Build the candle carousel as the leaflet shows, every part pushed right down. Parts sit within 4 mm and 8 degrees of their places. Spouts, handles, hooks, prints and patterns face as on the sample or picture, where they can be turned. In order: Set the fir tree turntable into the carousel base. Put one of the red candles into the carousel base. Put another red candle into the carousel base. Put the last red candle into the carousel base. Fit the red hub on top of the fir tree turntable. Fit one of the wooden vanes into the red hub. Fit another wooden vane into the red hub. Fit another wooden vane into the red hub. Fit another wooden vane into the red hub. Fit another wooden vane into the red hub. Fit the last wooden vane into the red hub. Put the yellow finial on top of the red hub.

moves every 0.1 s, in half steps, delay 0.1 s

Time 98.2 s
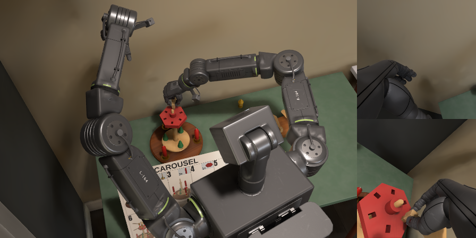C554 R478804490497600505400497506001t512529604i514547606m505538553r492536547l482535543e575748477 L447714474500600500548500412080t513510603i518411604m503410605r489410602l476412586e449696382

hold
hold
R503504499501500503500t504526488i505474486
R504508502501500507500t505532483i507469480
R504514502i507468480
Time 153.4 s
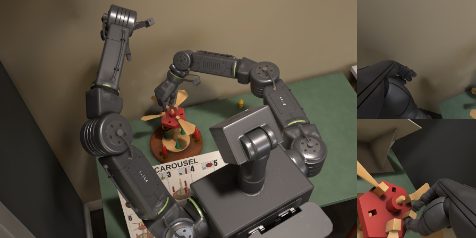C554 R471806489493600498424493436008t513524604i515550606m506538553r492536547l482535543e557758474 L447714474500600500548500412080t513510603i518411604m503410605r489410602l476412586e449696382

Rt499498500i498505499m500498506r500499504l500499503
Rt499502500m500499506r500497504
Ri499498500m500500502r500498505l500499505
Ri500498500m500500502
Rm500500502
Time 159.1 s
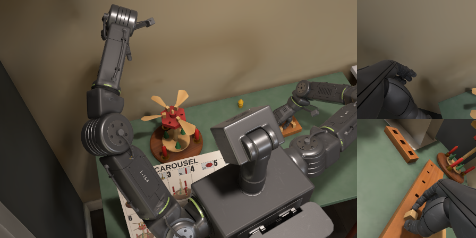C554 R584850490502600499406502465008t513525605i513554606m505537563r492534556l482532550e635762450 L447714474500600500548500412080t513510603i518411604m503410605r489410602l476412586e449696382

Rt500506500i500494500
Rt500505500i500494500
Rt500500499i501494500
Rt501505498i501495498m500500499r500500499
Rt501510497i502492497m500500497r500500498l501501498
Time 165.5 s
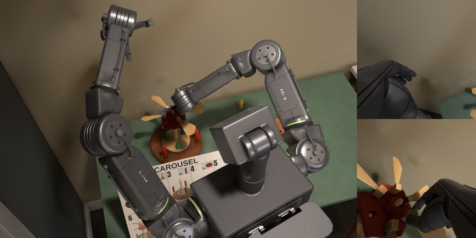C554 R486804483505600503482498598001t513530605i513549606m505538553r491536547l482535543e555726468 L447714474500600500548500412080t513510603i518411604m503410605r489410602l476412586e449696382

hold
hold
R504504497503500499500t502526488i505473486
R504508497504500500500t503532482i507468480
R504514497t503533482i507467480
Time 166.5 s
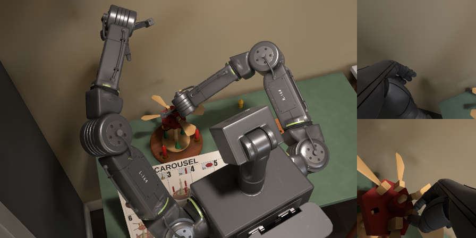C554 R486807483505600505482496598000t512531604i513549605m505538553r491536547l482535543e554728468 L447714474500600500548500412080t513510603i518411604m503410605r489410602l476412586e449696382

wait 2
R503508499
hold
Rt504530484i506469481
R503504499t504527487i506472485
R503500499t503524489i505474487
R502500501500494500500t503522490i505476488
R503500504500486500500t502521491i504477489
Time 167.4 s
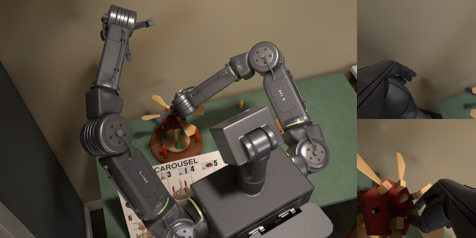C554 R486807483505600505482496598000t513531604i513549605m505538553r491536547l482535543e554728468 L447714474500600500548500412080t513510603i518411604m503410605r489410602l476412586e449696382

R503500506500474500500t502520492i504478490
R501500510500460500500t502519492i504479490e532498508
R499500515500446500500t502519493i503479491e540500510
R495500518500436500500i503480491e548502513
R493500517500430500500t502519493e553512515
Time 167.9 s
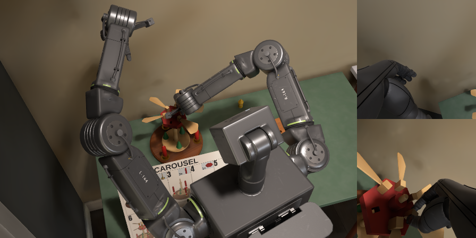C554 R486807485504600506461496592001t513530604i514549606m505538553r491536547l482535543e561728470 L447714474500600500548500412080t513510603i518411604m503410605r489410602l476412586e449696382

R492500519502426501500e557528520
R490500518502426501500t502519493e554530518
R489500517502426501500e545524513
R488502514500426500500t502518493e533524511
R484502512499426502500i503481492e528528511
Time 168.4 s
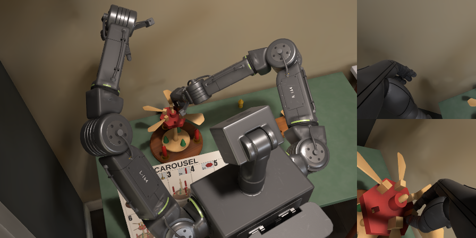C554 R483807488502600507422497563001t513530605i514549606m505538553r491536547l482535543e570731473 L447714474500600500548500412080t513510603i518411604m503410605r489410602l476412586e449696382

R483502511499426502500e518528510
R483502511501426503500
R479502509501426503500
R477500508501426503500
R477502505501426503500
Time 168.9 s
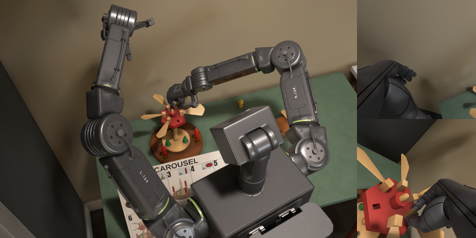C554 R480807490499600507402497518001t514530605i513549606m505538553r491536547l482535543e572738475 L447714474500600500548500412080t513510603i518411604m503410605r489410602l476412586e449696382

R478502502501426503500
R480502498499426502500
R481502497499426502500
R481502494498426504500
R480502491498426504500e436548492
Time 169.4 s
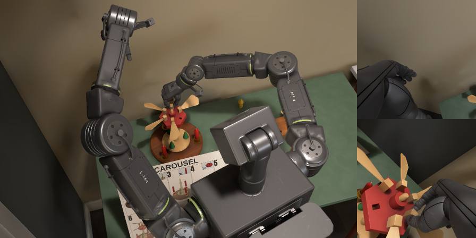C554 R476807491496600505405497470001t514530605i513549605m505538553r491536547l482535543e568753476 L447714474500600500548500412080t513510603i518411604m503410605r489410602l476412586e449696382

R481502489498430504500t500518493e432534488
R483502489499438502500
R488502489499452502500
R491500491500466500500t500514495i503485494
R496500495500480500500t500505499i501495499
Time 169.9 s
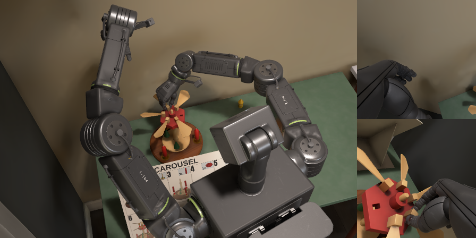C554 R472807489493600502425496434001t514530605i513549606m505538553r491536547l482535543e557757474 L447714474500600500548500412080t513510603i518411604m503410605r489410602l476412586e449695382

Rt501499500i500501500
Rt500499500i499501500
R502500496500498500500t500498500i499502500
Rt500498500
Rt500496499i499504499
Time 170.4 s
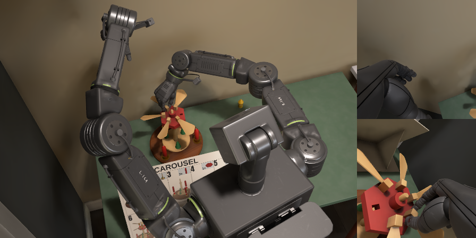C554 R472807489493600501430496429005t514527605i513551606m505538553r491536547l482535543e555758474 L447714474500600500548500412080t513510603i518411604m503410605r489410602l476412586e449695382

Ri500503499m500500501r500500501l500500501
Rm500498503l501498502
Rt499500500m500497504r500498505l500499502
R501500498m500500504r500499504l501498504
Rm500500503r500500502
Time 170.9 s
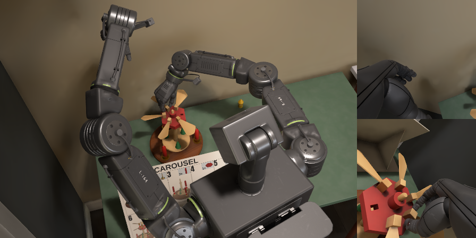C554 R472807489493600501430496429008t514524604i513555605m505536556r491535550l482534545e555758474 L447714474500600500548500412080t513510603i518411604m503410605r489410602l476412586e449695382

Ri500499500r500500502l500500503
Rm500500502l500500502
Rm500500502
Rr500500502
Rm500500502l501500501
R501496498m500500502
R501486498e496488498
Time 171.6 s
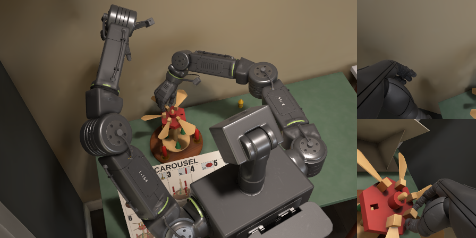C554 R472807489493600501430496429008t513525604i513554605m505536561r491535555l482533550e555758474 L447714474500600500548500412080t513510603i518411604m503410605r489410602l476412586e449695382

R502470496r500499501
R508452498
R522438498500502500500t500497500i500503500
R561448501501508498500
R603466504499512497500m500500501e611472518
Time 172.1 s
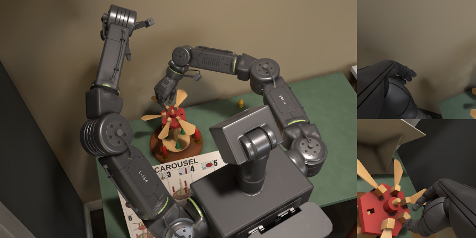C554 R474799489493600502429496430011t513523604i513556605m505536562r491534556l482533550e559753475 L447714474500600500548500412080t513510603i518411604m503410605r489410602l476412586e449696382

R639496505499514497500
R659520505497514496500
R666540504497516496500
R666552504497516496500e656518481
R666556504497516496500e645518472
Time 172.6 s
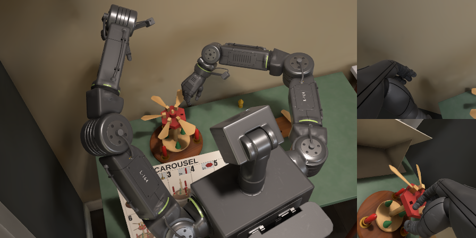C554 R503802491495600502422497438012t513522604i513557605m506536563r491534556l482533550e589752476 L447714474500600500548500412080t513510603i518411604m503410605r489410602l476412586e449696382

R666560504498516495500e640518461
R666558504498516495500e632520451
R666560504498518495500e624520445
R666558505497518496500
R666560504496518495500
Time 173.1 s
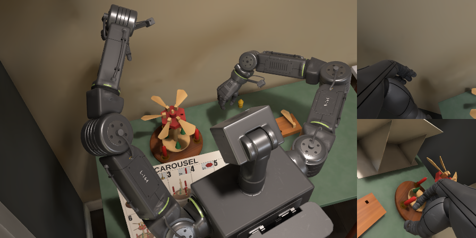C554 R535814492497600502415498447012t513522604i513557605m506536563r491534556l482533550e616756466 L447714474500600500548500412080t513510603i518411604m503410605r489410602l476412586e449696382

R665558504497516494500
R665558504498516495500
R665558504498516495500
R664558505498516495500
R662562504497516496500
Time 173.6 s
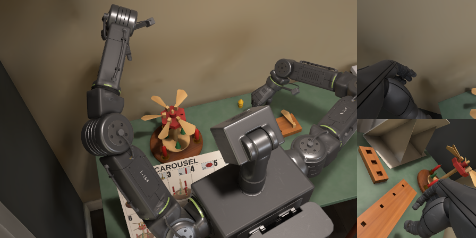C554 R568825493500600500410500457012t513522604i513557605m506536563r491534556l482533550e633759452 L447714474500600500548500412080t513510603i518411604m503410605r489410602l476412586e449696382

R657564504497514496500
R642568503499512497500
R622566503500510496500
R588558502500508496500
R555546500
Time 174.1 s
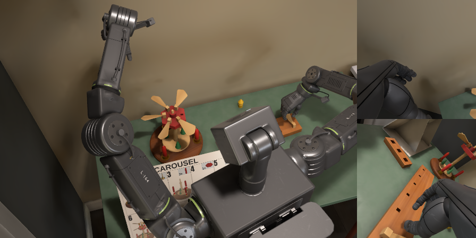C554 R594838495501600499406500465012t513522604i513557605m506536563r491534556l482533550e638760446 L447714474500600500548500412080t513510603i518411604m503410605r489410602l476412586e449696382

R528530499
hold
hold
hold
hold
hold
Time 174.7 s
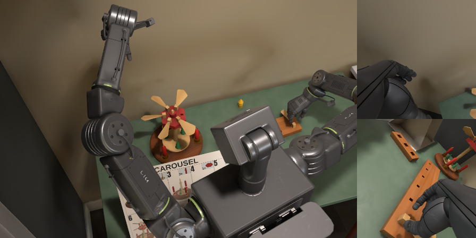C554 R598843495502600499406501466012t513522604i513557605m506536563r491534556l482533550e638760446 L447714474500600500548500412080t513510603i518411604m503410605r489410602l476412586e449696382

hold
R496496498
R495496497
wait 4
R499512497
R499526497
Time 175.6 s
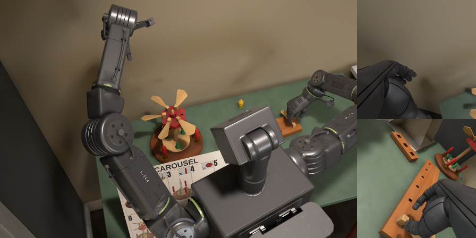C554 R597842495502600499406501466012t513522604i513557605m506536563r491534556l482533550e638761446 L447714474500600500548500412080t513510603i518411604m503410605r489410602l476412586e449696382

R499538497
R501540498
R501530498
hold
hold
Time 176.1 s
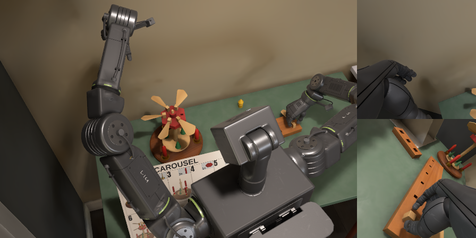C554 R598849495502600499406501466012t513522604i513557605m506536563r491534556l482533550e636763449 L447714474500600500548500412080t513510603i518411604m503410605r489410602l476412586e449696382

Rt500503500i500498500
Rt500505500i500496500
hold
Rt500504500i500496500
Rt500504500i500496500
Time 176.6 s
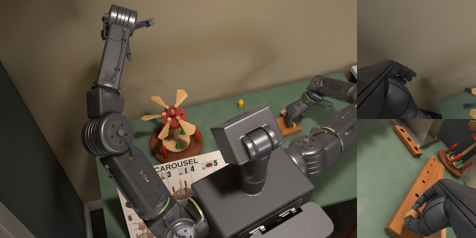C554 R598850495502600499406501466006t513526604i513553605m506536563r491534556l482533550e636763449 L447714474500600500548500412080t513510603i518411604m503410605r489410602l476412586e449696382

Ri500496500
Rt499504500i500496500
Rt500502499i500498499
Rt500506498i501494498m500500498r500500498l500500499
Rt501507497i501493497m500500497l500500498
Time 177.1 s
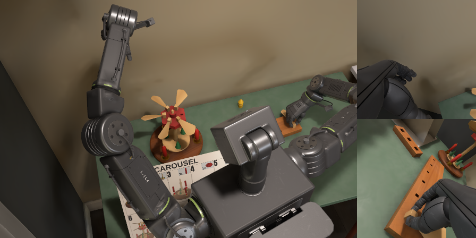C554 R598849495502600499406501466002t513529605i513550605m506536563r491534556l482533550e636763449 L447714474500600500548500412080t513510603i518411604m503410605r489410602l476412586e449696382

R499496497i501493498r500500497
R499486497m500500497l501500498
R499474497m500500497r500500498l501500498
R499466497r500500498
R499464497m500500497r500500498l500500498
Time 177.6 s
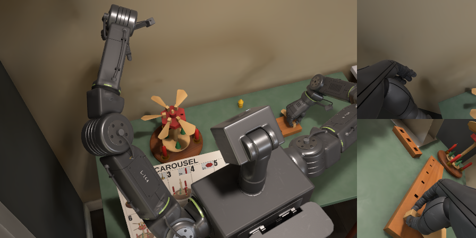C554 R598847495502600499406501465001t513529604i513550605m506536558r492533552l483533547e637762448 L447714474500600500548500412080t513510603i518411604m503410605r489410602l476412586e449696382

R499472497
Rm500500498r500501498l500501498
hold
hold
Rm500501499r500501499l500501499
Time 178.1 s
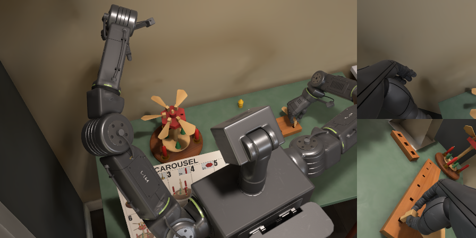C554 R598843495502600499406501466001t513529604i513550605m506537555r492534549l482534544e638761447 L447714474500600500548500412080t513510603i518411604m503410605r489410602l476412586e449696382

hold
R499496497t501509498i502491497r500501499
R493486496500504500500t501514496i502486495
R484474496500508500500t502517494i503484493m500500499
R455454494500520500500i503483493r500501499
R426440489500532500500l500500499
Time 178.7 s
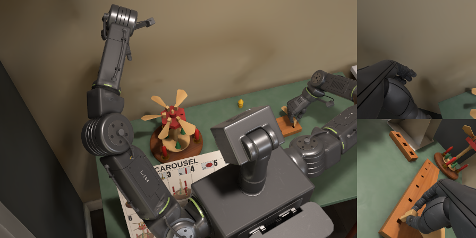C554 R596841495502600499405501468001t513530604i514549605m506538554r492535548l482535544e639760445 L447714474500600500548500412080t513510603i518411604m503410605r489410602l476412586e449696382

R391428486502546501500m500500499
R365424483502556501500
R349426481502564501500
R340428481501570503500
R335430480501574503500
